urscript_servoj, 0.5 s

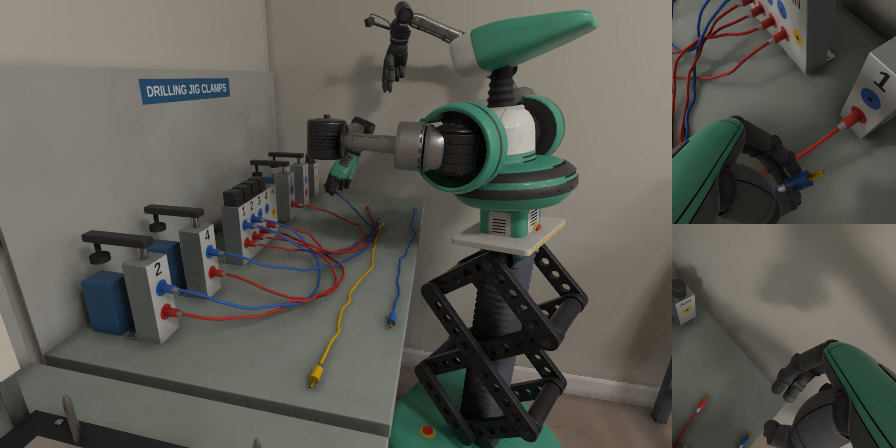R joints 146 29 -102 80 -73 108 -89, 480 -124 1278, -15 23 -96, 69 -67 -27, 25, tips 15 27 124, 24 67 125, 6 67 125, -10 40 66, -21 39 59. L joints 99 29 -93 99 -107 105 7, 526 100 960, 46 -19 -87, 30 -89 35, 8, tips 15 -34 125, 26 -57 126, 8 -57 126, -10 -43 56, -22 -42 51. Torso joints 245. Base. Camera -357 1002 1310, 65 -67 -35, -72 -69 0
servoj([2.5535, 0.5086, -1.7801, 1.3913, -1.2677, 1.8861, -1.5474]) # right
rq_move(189) # right
set_thumb([0.015, 0.027, 0.124]) # right
set_index([0.024, 0.067, 0.125]) # right
set_middle([0.006, 0.067, 0.125]) # right
set_ring([-0.010, 0.040, 0.066]) # right
set_little([-0.021, 0.039, 0.059]) # right
servoj([1.7329, 0.5027, -1.6204, 1.7268, -1.8683, 1.8377, 0.1250]) # left
rq_move(234) # left
set_thumb([0.015, -0.034, 0.125]) # left
set_index([0.026, -0.057, 0.126]) # left
set_middle([0.008, -0.057, 0.126]) # left
set_ring([-0.010, -0.043, 0.056]) # left
set_little([-0.022, -0.042, 0.051]) # left
set_torso([0.245])
set_base([0.000, 0.000, 0.0000])

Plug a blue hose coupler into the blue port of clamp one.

servoj([2.5553, 0.5094, -1.7794, 1.3916, -1.2675, 1.8874, -1.5478]) # right
servoj([1.7858, 0.5546, -1.6949, 1.5563, -1.7739, 1.7527, 0.0784]) # left
rq_move(255) # left
set_thumb([0.018, -0.064, 0.112]) # left
set_index([0.021, -0.042, 0.119]) # left
set_middle([0.005, -0.042, 0.118]) # left
set_base([0.000, 0.000, 0.0001])
